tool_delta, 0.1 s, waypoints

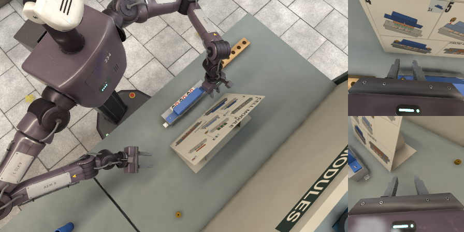R -112 1034 59, 76 65 2, 4 -2 -100, 42. L 202 1040 387, 21 95 -22, -73 0 -68, 32. Base. Camera 1976, 0 97 25, 100 0 0

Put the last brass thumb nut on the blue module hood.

R488539506489501509500 L475504485500485500500 B501500500
